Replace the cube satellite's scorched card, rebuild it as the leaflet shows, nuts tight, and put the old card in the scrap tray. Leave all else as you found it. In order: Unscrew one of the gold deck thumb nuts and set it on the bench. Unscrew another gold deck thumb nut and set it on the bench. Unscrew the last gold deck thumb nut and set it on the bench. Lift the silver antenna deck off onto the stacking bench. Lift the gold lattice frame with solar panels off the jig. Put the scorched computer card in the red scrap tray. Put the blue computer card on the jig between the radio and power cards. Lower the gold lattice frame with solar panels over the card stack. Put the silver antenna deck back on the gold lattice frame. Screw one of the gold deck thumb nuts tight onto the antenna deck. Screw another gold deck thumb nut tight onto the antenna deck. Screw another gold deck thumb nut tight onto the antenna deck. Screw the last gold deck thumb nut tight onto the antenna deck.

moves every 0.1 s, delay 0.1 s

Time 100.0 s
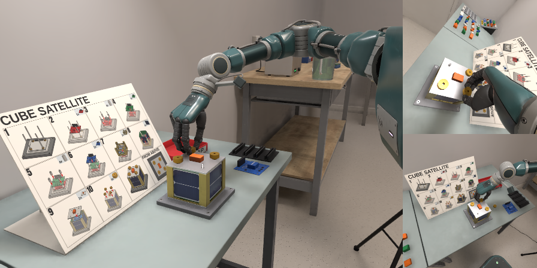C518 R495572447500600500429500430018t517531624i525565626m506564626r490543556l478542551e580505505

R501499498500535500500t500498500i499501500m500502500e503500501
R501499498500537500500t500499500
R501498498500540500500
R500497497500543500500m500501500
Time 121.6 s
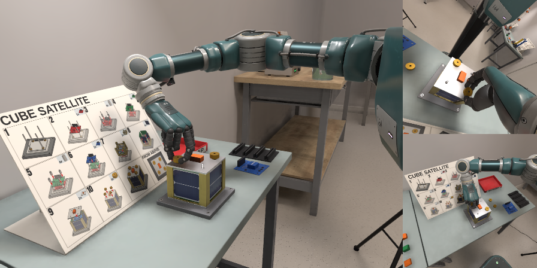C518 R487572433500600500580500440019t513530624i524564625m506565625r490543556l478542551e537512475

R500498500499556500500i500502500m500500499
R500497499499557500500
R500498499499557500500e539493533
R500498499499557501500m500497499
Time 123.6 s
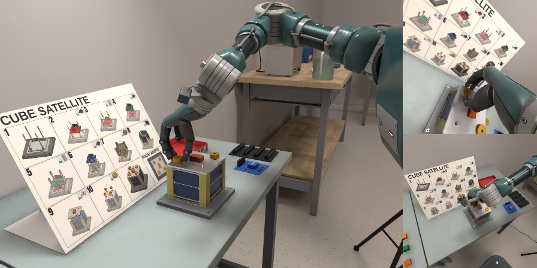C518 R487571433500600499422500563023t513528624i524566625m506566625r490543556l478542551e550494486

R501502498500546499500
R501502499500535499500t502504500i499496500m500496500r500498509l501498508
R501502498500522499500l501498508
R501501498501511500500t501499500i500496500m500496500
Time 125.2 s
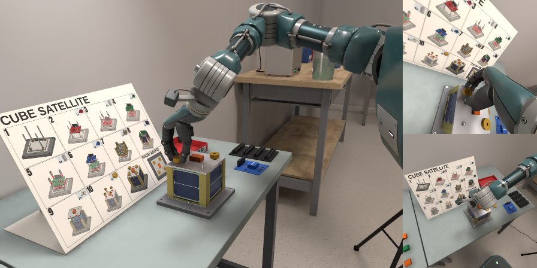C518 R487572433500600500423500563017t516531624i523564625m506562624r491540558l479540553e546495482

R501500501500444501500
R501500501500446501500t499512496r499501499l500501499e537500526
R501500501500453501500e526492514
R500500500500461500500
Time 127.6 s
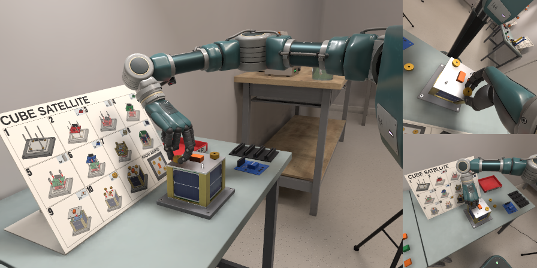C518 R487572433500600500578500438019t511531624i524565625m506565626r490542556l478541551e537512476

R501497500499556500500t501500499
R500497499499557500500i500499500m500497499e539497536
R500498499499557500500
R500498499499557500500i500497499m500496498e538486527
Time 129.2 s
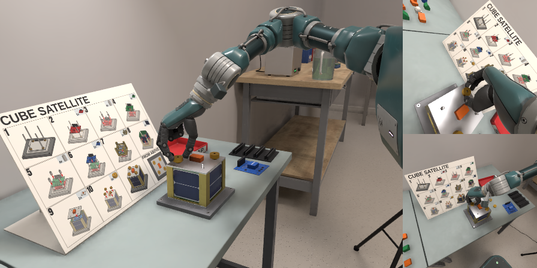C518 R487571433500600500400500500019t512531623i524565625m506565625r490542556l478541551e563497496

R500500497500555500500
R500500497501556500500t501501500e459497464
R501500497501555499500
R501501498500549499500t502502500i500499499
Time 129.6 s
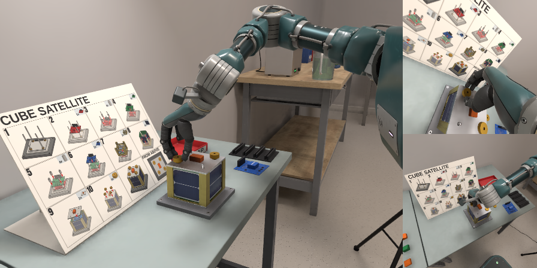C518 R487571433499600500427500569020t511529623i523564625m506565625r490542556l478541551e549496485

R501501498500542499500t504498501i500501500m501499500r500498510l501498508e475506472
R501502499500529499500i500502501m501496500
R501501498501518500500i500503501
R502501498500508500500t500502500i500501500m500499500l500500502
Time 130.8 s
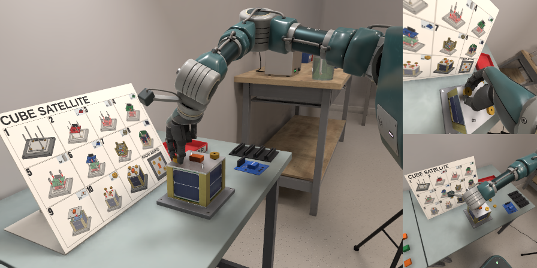C518 R487572432500600500459500591017t515531624i524564625m506563625r491540560l479540554e539498475

R500500500500447500500t500509498l500501498e534495535
R501500500500444501500r499501498
R501500500500443501500t500511497i499495499m500495498l500501499e542503536
R501500501500444501500t501512496r500501499l500501499
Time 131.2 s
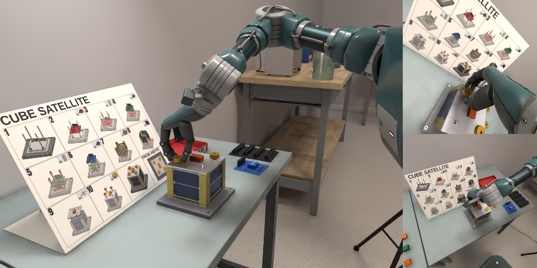C518 R487572433500600500408500540017t515532624i524564625m506563625r490540558l479541552e551496488

R500500501500448501500i499494498r500501499e533497521
R500500500500456501500t500511497
R500500500500463500500r500502499e514491506
R500500500499466500500
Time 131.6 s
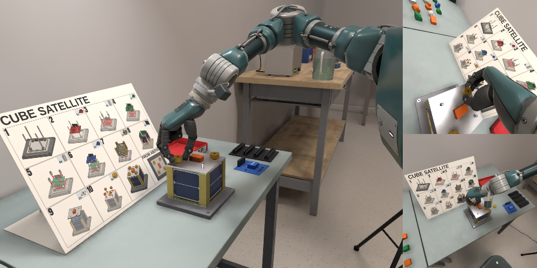C518 R487572433500600501404500473016t516532624i524564625m506563625r490541557l478542551e564496496

R500499501500467500500e505508505
R500500501500468500500
R500500501500468500500
R500500500500466500500
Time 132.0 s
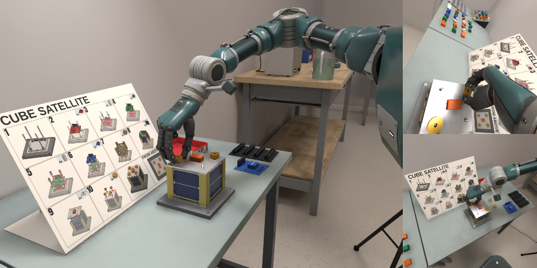C518 R487572433500600501426501433016t517532624i524565625m506563625r490543556l478542551e566497498

R500500500500462500500t497510497
R500500500500458500500
R500500500500453499500
R500500500500448499500e466516478
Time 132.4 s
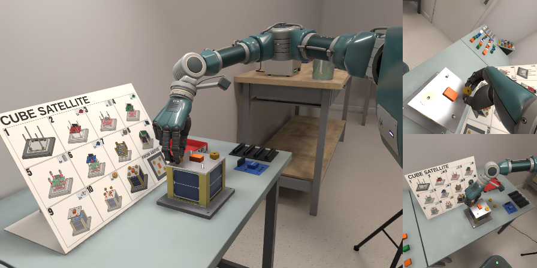C518 R487572433499600500471500404016t516533624i524566625m506563625r490543556l478542551e562507498

R500500499501444499500
R501500499501442499500
R501500499501442499500e460504461
R501500499501443499500
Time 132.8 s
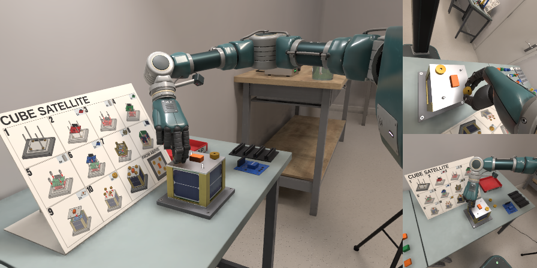C518 R487572433499600500546500411016t515534623i524566625m506564625r490543556l478542551e548513487

R502499499501449499500
R502500499501458499500t500507498e477499470
R502499499501484499500t500503499i500498499m500497499
R502499500501514499500t501501500i500501500m500501500
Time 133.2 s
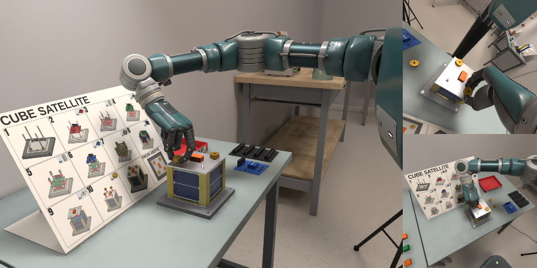C518 R487572433499600499590500457017t513533624i524564625m506564625r490543556l478542551e536513474

R501499501501538500500t501500500i500502500m500502500
R501498500500550500500t501499500i500503500m500502500e527499532
R501497499500555500500
R501497499499556500500
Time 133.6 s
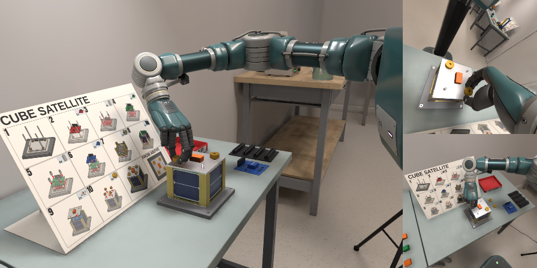C518 R487571434500600501557501418021t514531624i524567625m506568626r490543556l478542551e542513481

R501498499499556500500i500499500e540494534
R501498499499557500500i500498500m500498499
R501498499499555500500i500497500
R501498498498553501500i499496500m500498499e532479518
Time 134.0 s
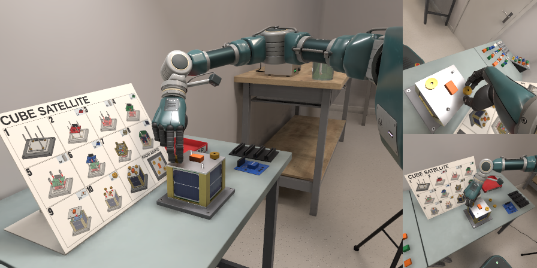C518 R487571434500600501483502401022t514531624i524568625m506568625r490543556l478542551e557510494

R501498498498547501500e522470509
R501498498499540501500
R501499498499534500500i499496500m500500501
R502500497500532500500i499496499e504486499
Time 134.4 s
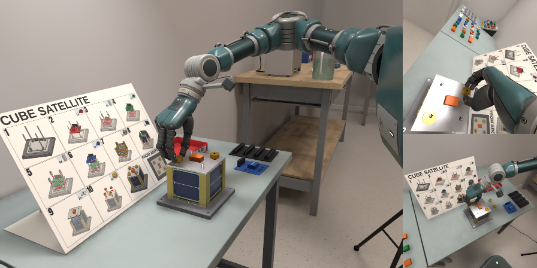C518 R487571434500600500429500430021t514531624i524567626m506566625r490543556l478542551e566499498

R502500498500532500500
R501500498500533500500
R501499498500534500500i500497499
R500499498500540500500t501501500
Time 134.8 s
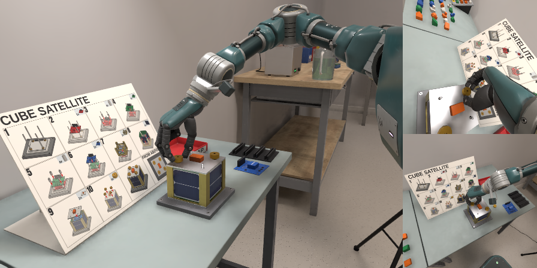C518 R487571433500600500405500467021t514530624i524566625m506566626r490543556l478542551e566495497

R500499498500546500500
R500499498500551500500e468497477
R501500497500553500500
R500499496500555500500e460496465
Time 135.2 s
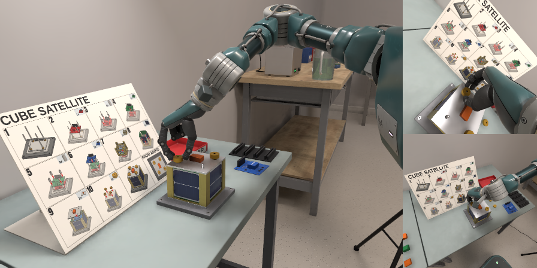C518 R487571433500600500405500531020t514530624i524564625m506566626r490543556l478542551e558495492

R500500496500556500500t501502499i500499500e460500462
R500500496501552499500t502503499e464503463
R501501497501545499500t503501500i499501500m500499500r500499502l500499502e473505471
R501502498500533499500t502499501i500502501m500495500r500498510l500497509
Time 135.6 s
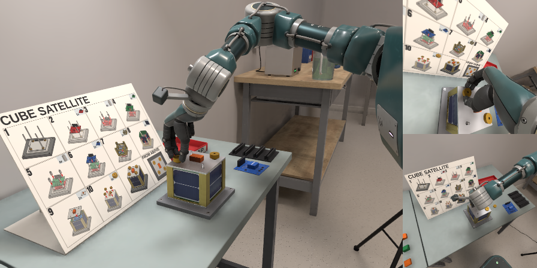C518 R487571432499600500450500587020t514530624i524564625m506566626r490543556l478542551e543495479

R501502499500521499500t501498501m500495500
R501501499500510499500t500502500i500499500m500499499
R501501498500504500500t500507498i499497499m500498498r499500500l501501500
Rr500500497l501501497
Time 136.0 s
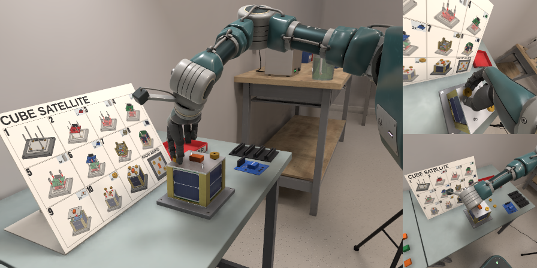C518 R487571432500600500475500597020t515529625i524565625m506564625r490541566l478539560e538497473

Ri500497499m500496499
Rt501506499i500496499r500500497l501500497
R501499499500497500500t501509498m500495498r500500497
R501499499500485500500i499496499l500500498
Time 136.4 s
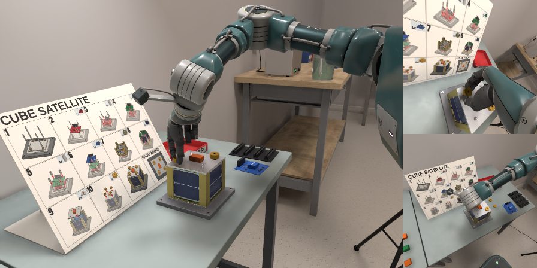C518 R487572432500600500475500597018t515530624i524564625m506564625r490541562l479539556e537497473

R501500500500471500500m500495498r500500497l500500498
R501500500500457500500t501509498i499495499l500500498e524493527
R501500500500448500500i500495499r500501497l500501498
R501500500500444500500t500511497l500501498e538497537
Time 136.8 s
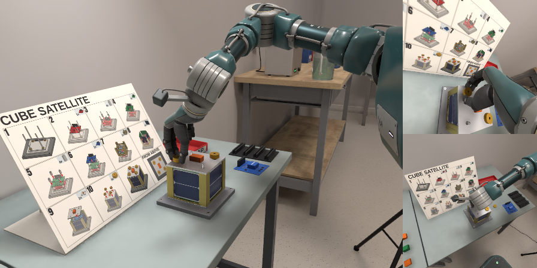C518 R487572433500600500435500576017t516531624i523564625m506563625r490541559l479540553e543495479

R501500500500443501500t500512496i500494498m500495498
R501500500500444501500t500513496i499494498r499501499l500501499e540503532
R500500500500446501500t500513496i499493498l500501499
R500499500500454500500e525496515
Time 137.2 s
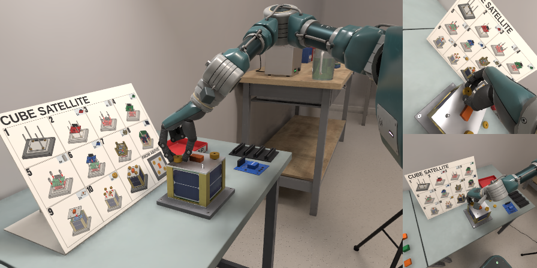C518 R487572433500600500400500508016t516531624i524564625m506562624r490542557l478541552e558495493

R501500500499462500500r500501499e516492507
R500500500499466500500
R500499500500468501500
R500499501500468501500e504518507
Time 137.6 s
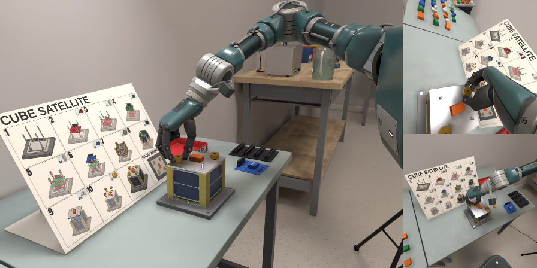C518 R487572433501600500411501455016t516532624i524564625m506562624r490543556l478542551e565493496

R500500501500468500500
R500500501500468500500
R500500500500465500500
R500500500500461500500
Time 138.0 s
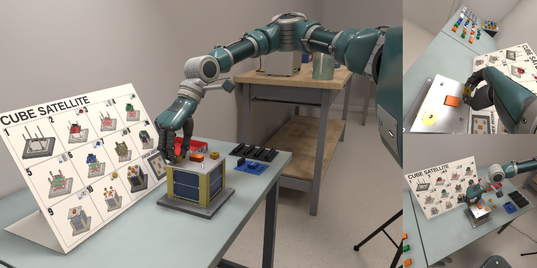C518 R487572433500600500439500421016t516533624i524565625m506562624r490543556l478542551e566500498

R501500500500456500500t499511497i498490497
R501500499501450500500e470518482
R501500499501445499500
R501500499501442499500e457507466
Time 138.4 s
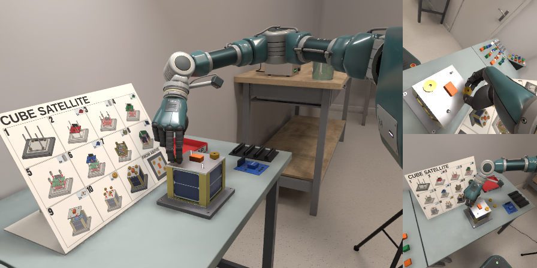C518 R487572433499600500497500400016t515533624i524565625m506563625r490543556l478542551e558510495

R501500499501442499500
R502500499502442499500
R502500499502445499500e467502461
R502500499501452499500
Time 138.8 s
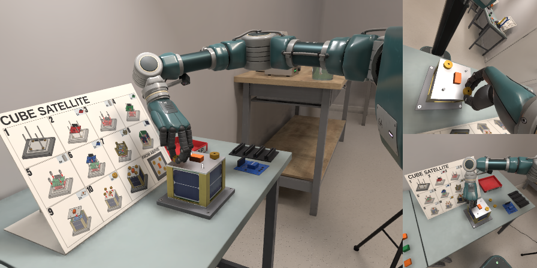C518 R487572433499600500570500429016t514533624i524564625m506563625r490543556l478542551e542512482

R502499500501470499500t502507498i499495499m500496499
R501499500501500500500t501501500i500499500m500499500
R501499501501527500500t501500500i500502500m500501500e511499515
R502499502500545500500t500499500i500502500m500502500
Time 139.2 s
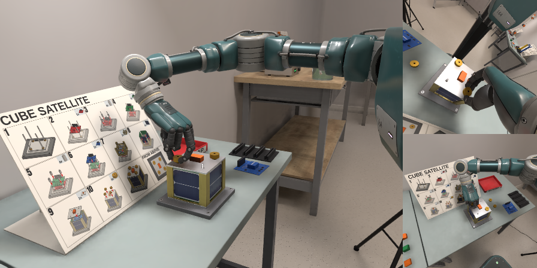C518 R487571433500600500586500449018t513531624i524565625m506564625r490543556l478542551e536512474

R501498501500553500500t501499500i500503500m500502500
R501498500499557500500i500502500m500500499
R500497499499557500500i500499500m500498499e539493535
R501498499499557500500m500497499
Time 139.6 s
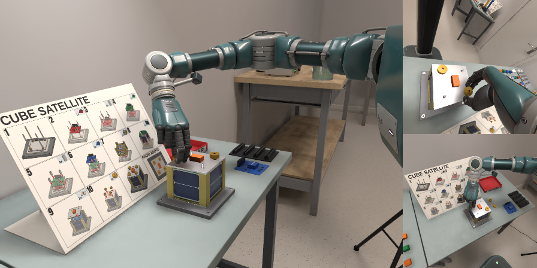C518 R487571434500600501531501405023t514530624i524568625m506568625r490543556l478542551e547513487

R500498498499556501500m500497499e539483527
R501498499499555501500i500497500m500496499
R500498498498551501500e526472512
R500498498498544501500i499496499m500497499
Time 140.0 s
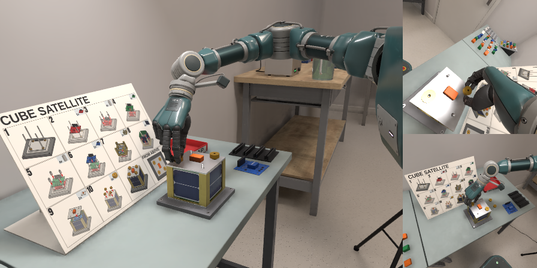C518 R487571434501600501458502409022t514530624i525568626m506567625r490543556l478542551e562506497

R500498498499537501500
R502498498499532500500m500501500e505479498
R502499497499531500500i499497499e503493500
R502499498499532500500i499497499e502503502
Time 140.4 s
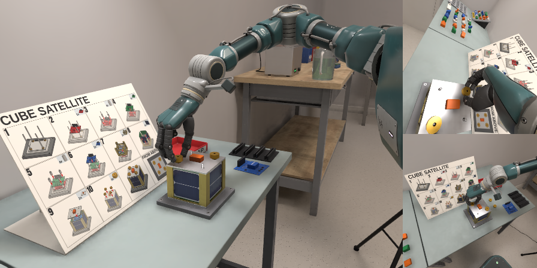C518 R487571434501600500419501441021t514530624i524566625m506565624r490543556l478542551e566495497

R502500498500533500500
R501499498500536500500
R500499498500542500500
R500499498500548500500
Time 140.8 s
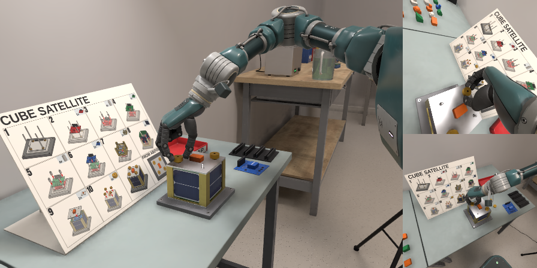C518 R487571433500600500401500486021t514530624i523566625m507566624r490543556l478542551e565496497

R500500497500552500500e465498475
R500500496501554500500
R500499496501556499500e458498463
R501500497500555499500t501501499e462501463
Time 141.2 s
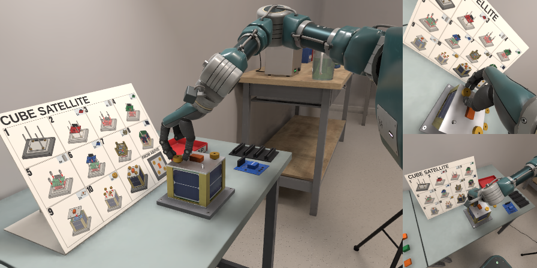C518 R487571433500600500416500555022t513529624i523564625m507566624r490543556l478542551e553496488

R501501497500549499500t501502499
R501502498500540499500t502500500i501501500m500499501r500497510l501498509
R501501498500528499500t502499501i501502501m500497501
R501502498501517499500m500496501
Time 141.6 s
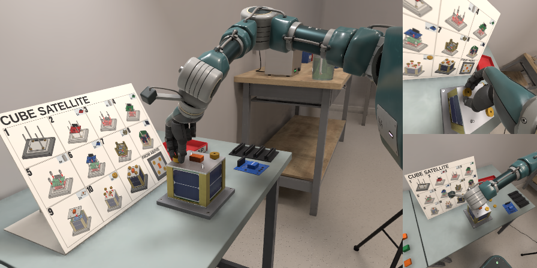C518 R487571432500600500465500594022t514528624i524565625m507566625r490540562l479540556e540497476

Rt500501500m500499500
R501501498500502500500t500506498i499498499m500498498r500501500l500500499
Rt501512497i499495499m499495498r500500497l500500497
Rt501511497i499495499m499494498
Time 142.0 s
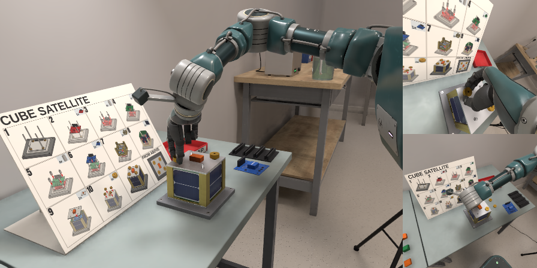C518 R487571432500600500475500597019t515530624i523565625m507565625r490540565l479539559e537499473

Rt501507498i500497499m500495498r500500497l501500497
R501499499500493500500t500508498i500497499m500495498r500500497
R501499499500480500500r500500497l501501498e509494510
R501499500500465500500r500500497l500500498
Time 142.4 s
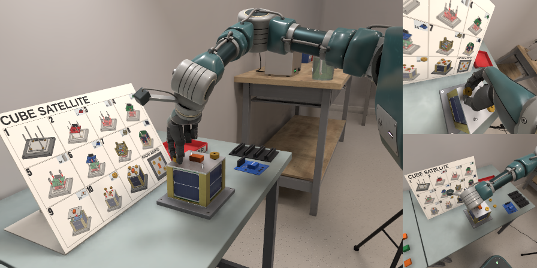C518 R487572432500600500469500595017t515531624i524564625m506564625r490540561l479540556e538499474

R501499500500453500500e528493531
R501500501500446500500r500501497l500500498
R501499501500443501500t500509497i499496499m500494498l500501498e541499538
R501500501500443501500t499511497l500501498
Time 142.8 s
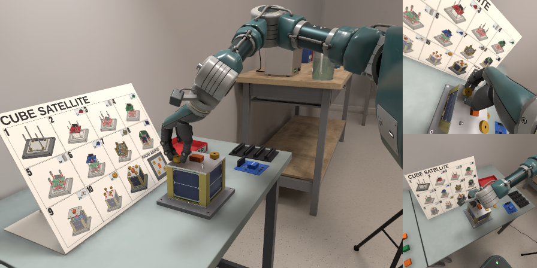C518 R487572432501600500417501556017t516531624i524564625m506564625r490540558l479540553e548496484

R501500501500444501500t499512497i499495499m500494498r500501499e540502530
R500499501500449501500l500501499e532496520
R500499501500457501500r500501499
R500500501500463501500t498511496r499501499
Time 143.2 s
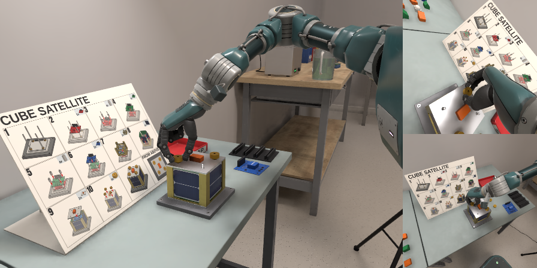C518 R487572433500600501401501485017t517532624i523564625m506564625r490541557l478541551e562496495

R500500501499466500500
R499500501499467500500
R499500501500468500500e502520506
R499500502500468501500
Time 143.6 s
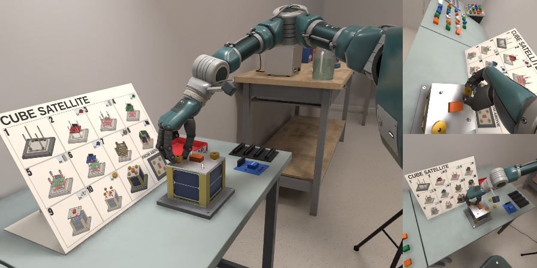C518 R487572433500600500419501441017t516532624i523564625m506564625r490542556l478542551e566495497

R499500501500465500500
R499500501500461500500t497510497i499494498r500501500
R499500501500458500500e480522491
R499500501500453500500
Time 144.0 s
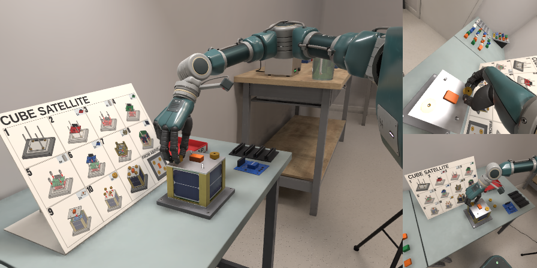C518 R487572433500600501458500409017t516532623i524564625m506564625r490542556l478542551e564506498

R499500500501447499500
R500500500501444499500e460511470
R500500499500443499500t496509498i499493498m500491497
R500499499500443499500e461501461
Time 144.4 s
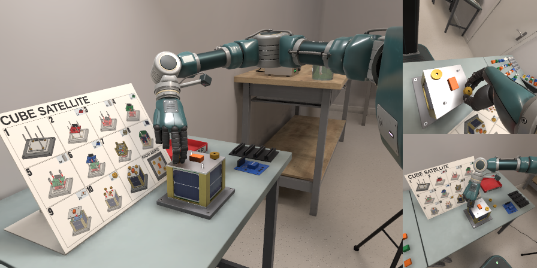C518 R487572433499600500529501404017t515533623i524565625m506565626r490543556l478542551e552512490

R500499499501443499500
R500499498502449500500
R501499498501460500500t500508497i499496499m500493497e479498472
R501499499501488499500t500503499i500499500m500497499
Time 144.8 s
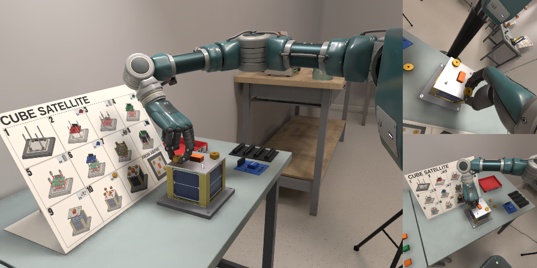C518 R487571433499600500586501449017t513532624i524563625m506565626r490543556l478542551e538513476

R501499500501517499500t501500500i500501500m500501500
R501498501500539500500t500499500i500502500m500502500
R501498500500550500500i500502500m500502500e528499533
R501498500499555500500t500498500i500502500
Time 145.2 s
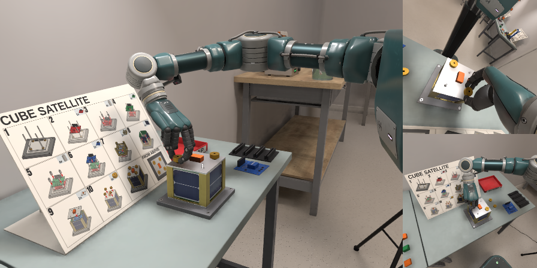C518 R487571434499600500570501429021t513531624i524566625m506568626r490543556l478542551e539513478

R501497499499556500500
R501498499499556500500t500499500e540496534
R501498499499556500500
R501499499499555500500e535484523
